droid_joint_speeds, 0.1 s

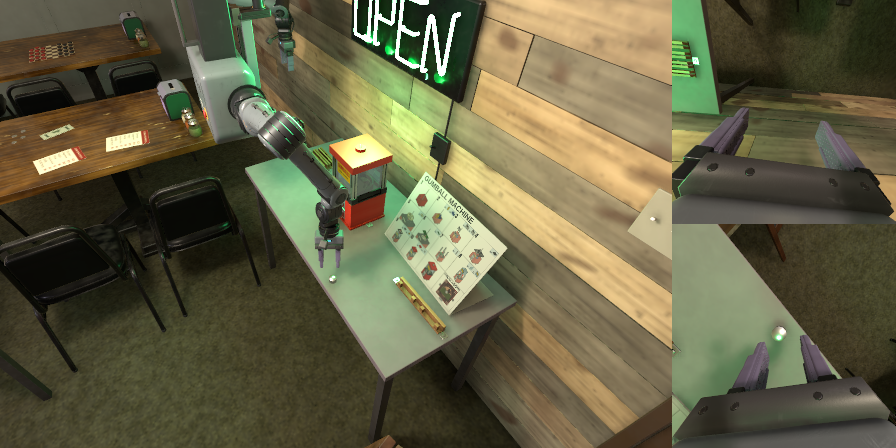R joints 8 113 -65 122 -40 -15 39, 152 -589 813, -9 -22 -97, -91 41 0, 45. L joints -12 123 4 107 -71 28 117, 396 506 1059, 0 0 -100, 0 100 0, 94. Torso joints 388. Base. Camera -184 -1399 1854, 29 66 -70, 91 -41 0

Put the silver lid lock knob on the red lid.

[0.16, -0.05, -0.43, -0.48, 0.60, 0.82, 0.31, 0.52, -0.01, 0.01, 0.01, -0.01, 0.00, 0.00, 0.00, 0.00, 0.000, 0.000, 0.000, 0.00]
